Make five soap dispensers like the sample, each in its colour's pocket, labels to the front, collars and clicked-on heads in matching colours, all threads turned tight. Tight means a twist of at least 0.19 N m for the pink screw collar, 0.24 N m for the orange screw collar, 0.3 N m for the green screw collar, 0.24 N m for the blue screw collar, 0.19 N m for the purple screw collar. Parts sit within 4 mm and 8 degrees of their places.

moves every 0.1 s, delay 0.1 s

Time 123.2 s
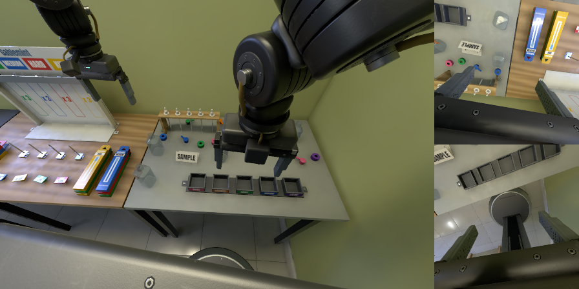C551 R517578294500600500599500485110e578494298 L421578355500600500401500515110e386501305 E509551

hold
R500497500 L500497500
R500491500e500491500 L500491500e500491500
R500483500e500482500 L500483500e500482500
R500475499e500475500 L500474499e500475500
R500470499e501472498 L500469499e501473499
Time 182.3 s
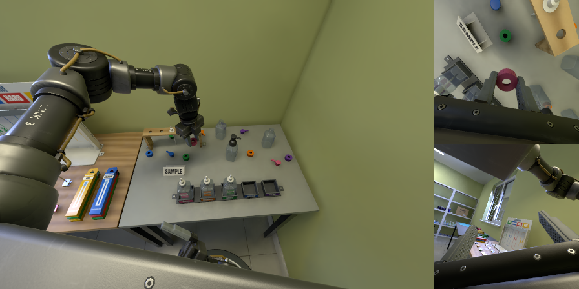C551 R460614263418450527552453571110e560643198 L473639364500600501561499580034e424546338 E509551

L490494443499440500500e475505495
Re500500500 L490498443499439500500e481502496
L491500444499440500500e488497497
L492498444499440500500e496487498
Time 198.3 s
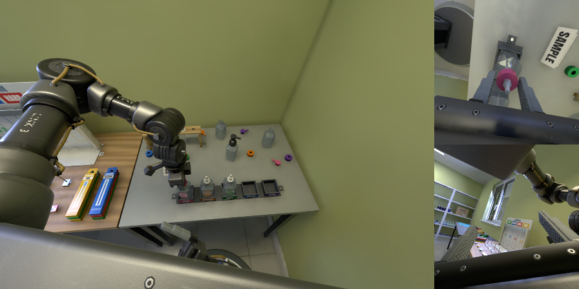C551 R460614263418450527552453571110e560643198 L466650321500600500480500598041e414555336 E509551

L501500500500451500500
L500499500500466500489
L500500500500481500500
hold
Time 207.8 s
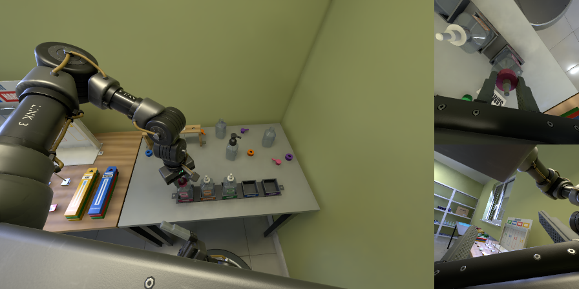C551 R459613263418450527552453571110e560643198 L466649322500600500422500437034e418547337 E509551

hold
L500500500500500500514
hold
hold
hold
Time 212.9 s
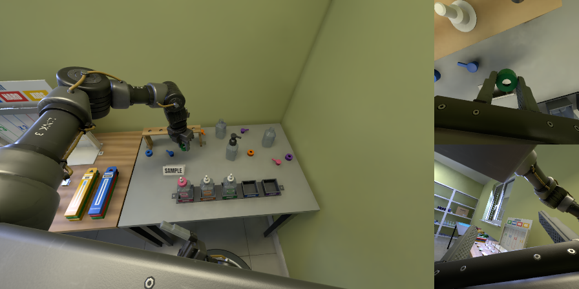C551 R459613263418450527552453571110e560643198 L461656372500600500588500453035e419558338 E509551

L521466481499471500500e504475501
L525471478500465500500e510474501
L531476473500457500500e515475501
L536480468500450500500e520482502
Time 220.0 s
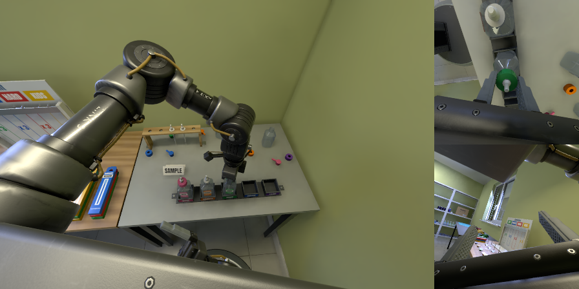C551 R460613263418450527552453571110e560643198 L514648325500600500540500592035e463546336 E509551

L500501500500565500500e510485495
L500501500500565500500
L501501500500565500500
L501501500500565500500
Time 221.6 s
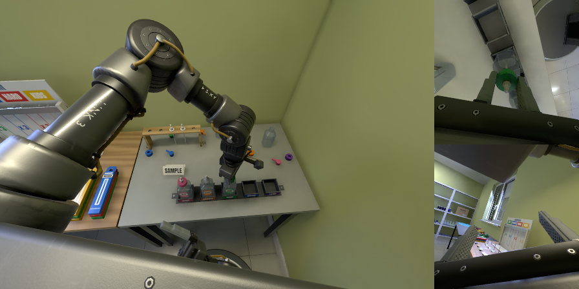C551 R460613263418450527552453571110e560643198 L514648325500600500440500420035e468537333 E509551

L501501500500564500500
L501501500500561500500
L501501500500552500500
L501501500500534500500
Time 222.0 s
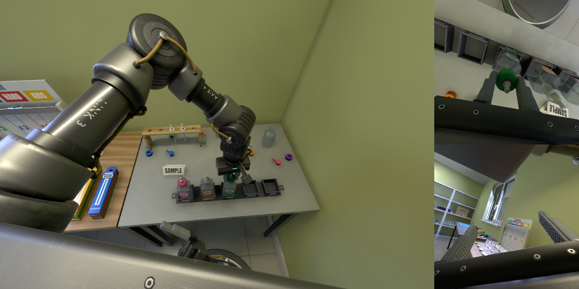C551 R460613263418450527552453571110e560643198 L514648325500600500401500488035e470535332 E509551

hold
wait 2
L500500500500500500500
hold
hold
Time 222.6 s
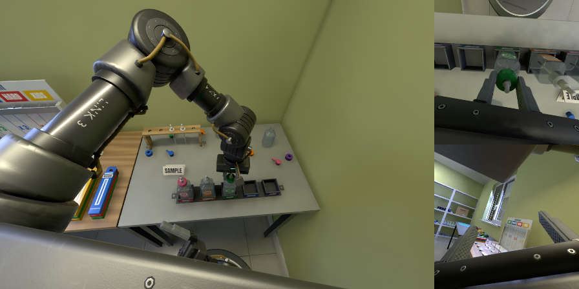C551 R460613263418450527552453571110e560643198 L514648325499600500400499510035e472533330 E509551

hold
L500500500500500500510
L500500500500500500507
hold
hold
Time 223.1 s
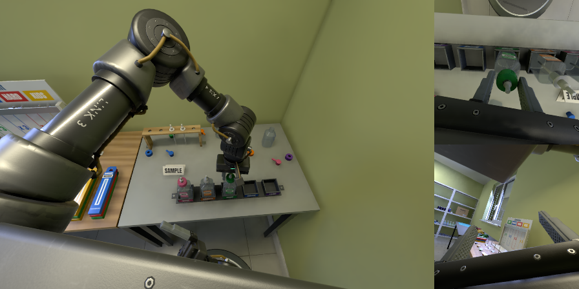C551 R460613263418450527552453571110e560643198 L514648325499600500400499510045e472533330 E509551

L500500500500498500500
L500500500500485499500
L500501500500467499500e487515508
L500501500500449499500
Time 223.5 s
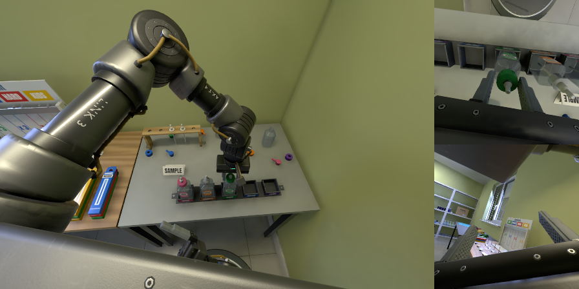C551 R460613263418450527552453571110e560643198 L514648325500600500400500499042e471533331 E509551

L500501500500441500500
L500500501500437500500
L500500500500436500500
L500500499500436500500
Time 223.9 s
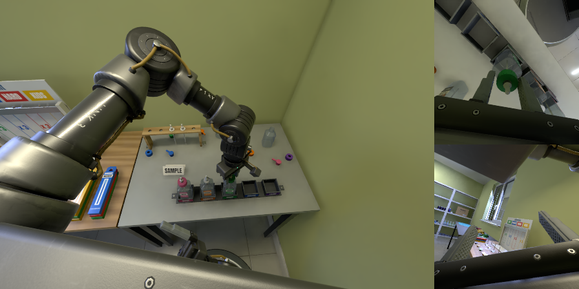C551 R460613263418450527552453571110e560643197 L514648325500600500429500430042e467540334 E509551

L500500499500436500500
L500500500500436500500
L500500500500436500500
L500500500500436500500
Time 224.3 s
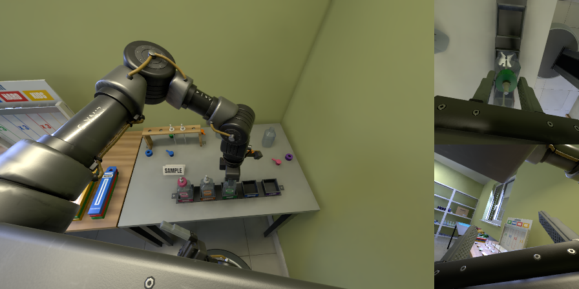C551 R460613263418450527552453571110e560643197 L514648325500600500503500400042e463546335 E509551

L500500500500435500500e496509501
L500500500500436500500
L500500500500436500500
L500500500500436500500
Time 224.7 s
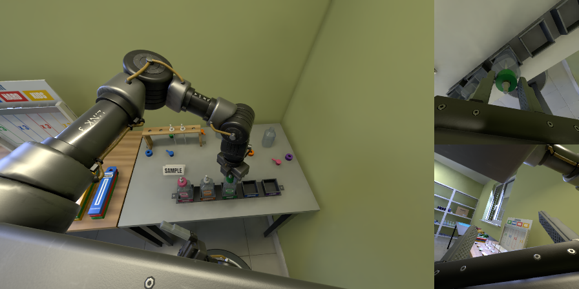C551 R460613263418450527552453571110e560643198 L514648325500600500577500436042e461550336 E509551

L500500500500436500500e498507501
L500500500500436500500
L500500500500436501500e502496499
L500500499500436501500
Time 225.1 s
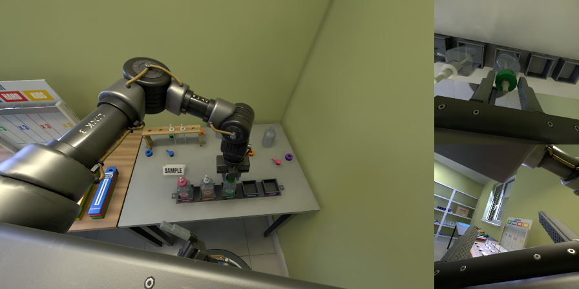C551 R460613263418450527552453571110e560643197 L514648325500600500599500513042e460554337 E509551

Re500499500 L500500500500435500500e503494499
L500501499500435500500e500499500
L500500501500436500500
L500499500500436500500e500499500
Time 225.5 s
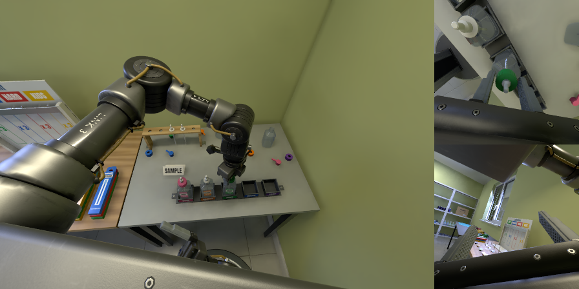C551 R460613263418450527552453571110e560643198 L514648325500600500557500582042e460553336 E509551

L500499500500435500500
L500499500500435500500e501495500
L500501499500436500500e501499500
L500500500500445500500
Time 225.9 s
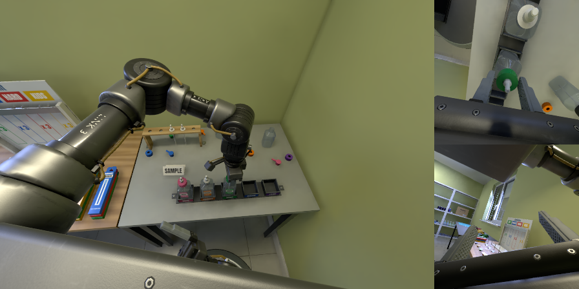C551 R460613263418450527552453571110e560643198 L514648325500600500477500597042e460554337 E509551

L500500500500458500489
L500500500500474500500
hold
hold
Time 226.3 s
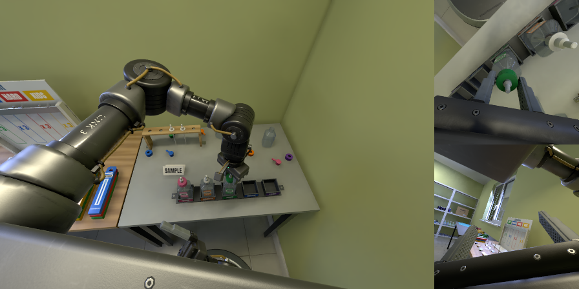C551 R460613263418450527552453571110e560643197 L514648325500600500433500574034e460555337 E509551

L500500500500501500500
L500500500500515500500
L500500500500533500500e503491499
L500500500500550500500
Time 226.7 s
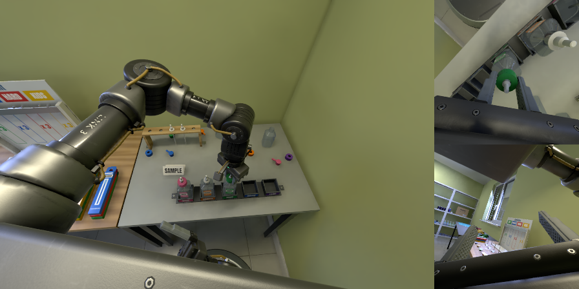C551 R460613263418450527552453571110e560643198 L514648325500600500440500580034e460555337 E509551

L500500500500558500500
L500500500500562500500e506486498
L500500500500562500500
L500500500500563500500
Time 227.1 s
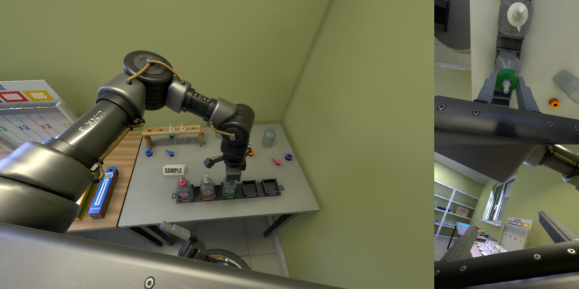C551 R460613263418450527552453571110e560643198 L514648325500600500510500599034e461551336 E509551

L500500500500563500500e508484497
L500500500500563500500
L500500500500563500500
L501500500500563499500
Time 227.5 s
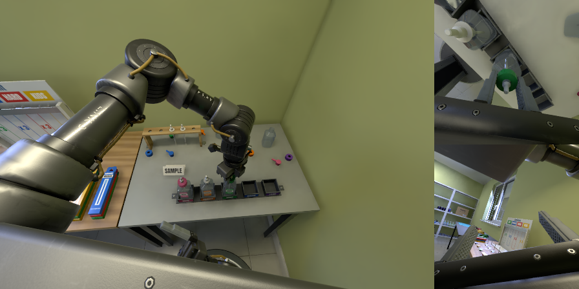C551 R460613263418450527552453571110e560643198 L514649325500600500579501561034e464545335 E509551

L501500500500563499500
L501500500500563499500e509486495
L501500500500563499500
L501500500500563499500e505494497
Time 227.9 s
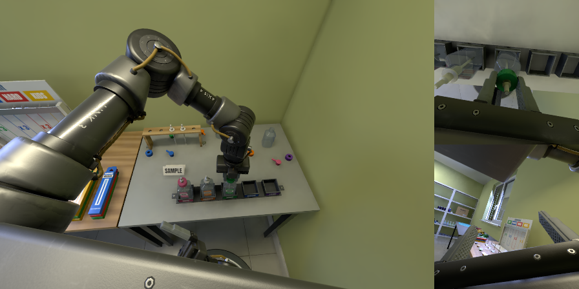C551 R460613263418450527552453571110e560643198 L514649325500600500599500484034e467541334 E509551

L501500500500562499500
L501500500500562499500e500501500
L501500500500564499500
L501500500500564499500e496504502
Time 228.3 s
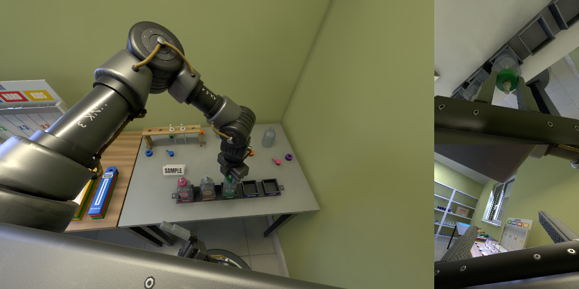C551 R460613263418450527552453571110e560643197 L514649325499600500556500417034e469538333 E509551

L501500500500563499500
L501500500500563499500e496504502
L501500500499563500500
L501500500500562500500e497505502
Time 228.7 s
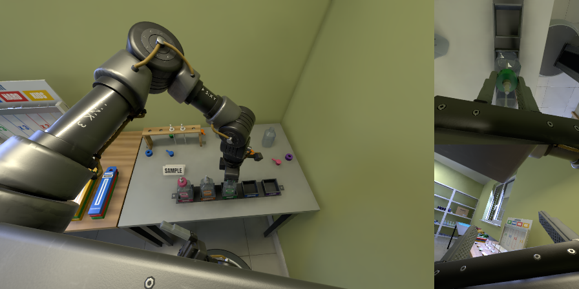C551 R460613263418450527552453571110e560643197 L514649325500600500468500405034e468538333 E509551

L500500500500562500500
L500500500500563500500e498501501
L500500500500563500500e499498500
L500500500500559500500
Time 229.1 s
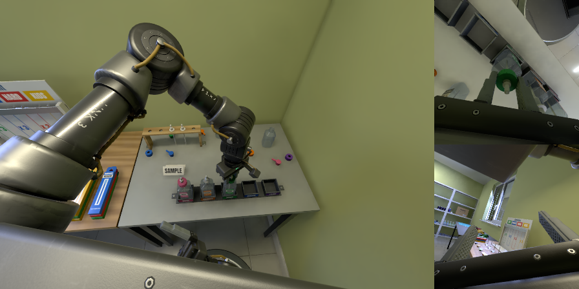C551 R460613263418450527552453571110e560643198 L514649325500600500414500449034e468538333 E509551

L500500500500554500500
L500500500500537500500
L500500500500519500500
hold
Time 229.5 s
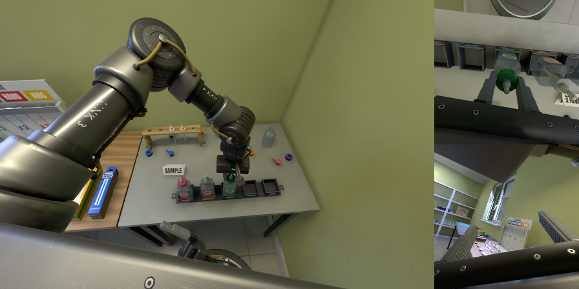C551 R460612263418450527552453571110e560643198 L514649325500600500400500508034e469536332 E509551

hold
L500500500500500500510
L500500500500500500507
hold
hold
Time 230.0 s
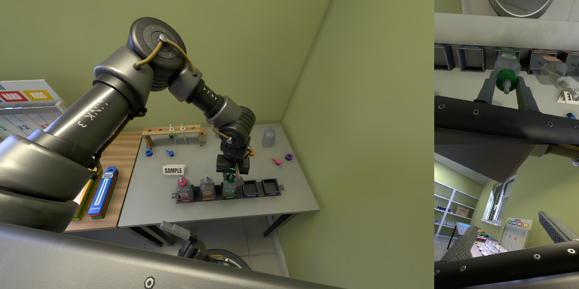C551 R460612263418450527552453571110e560643197 L514649325500600500400500510039e470536332 E509551

L500500500500498500500
L500500500500485500500
L500500500500467500500
L500500500500450500500
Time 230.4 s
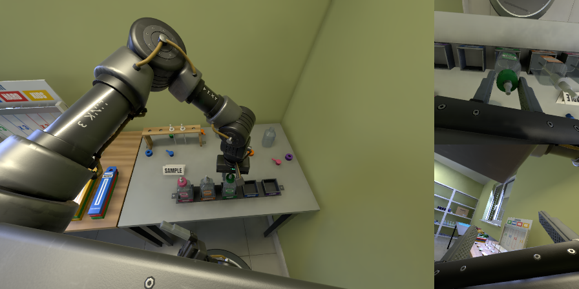C551 R460612263418450527552453571110e560643197 L514649325500600500400500504041e470536332 E509551

L500500500500441500500
L500500500500436500500
L500500500501436500500
L500500500501435500500
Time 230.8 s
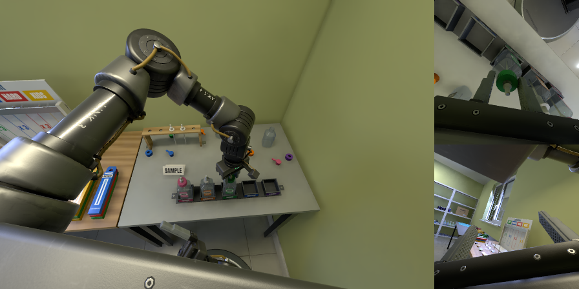C551 R460612263418450527552453571110e560643197 L514649325500600500421500438041e466541334 E509551

L500500500501436500500e494512503
L500500500500435500500
L500500500500436500500
L500500500500435500500
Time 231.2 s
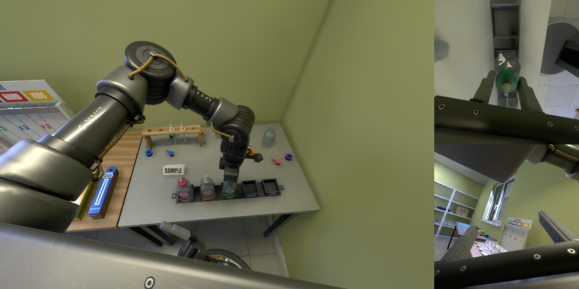C551 R460613263418450527552453571110e560643197 L514649325500600500493500400041e463547335 E509551

L500500500500436500500
L500500500500435500500
L500500500500436500500e495511501
L500500500500436500500e499506501
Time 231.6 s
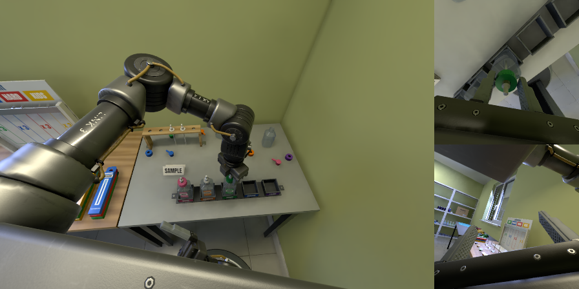C551 R460613263418450527552453571110e560643197 L514649325500600500569500428041e461553336 E509551

Re500501501 L500500500500436500500e501500500
L500500499500436500500
L500500499500435500500e501497500
L500500500500435500500
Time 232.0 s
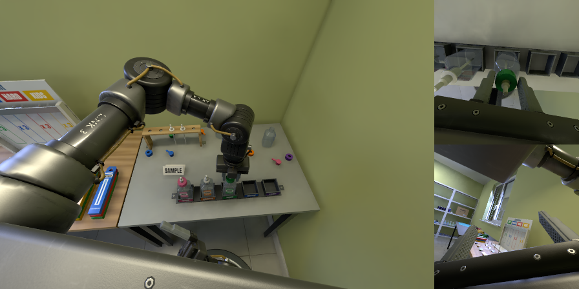C551 R460613263418450527552453571110e560643198 L514649325500600500600500503041e460554337 E509551

L500500501500435501500e503499500
Re500499500 L500500500500436500500e501499500
L500500500500437500500
L500499500500436500500e500497500
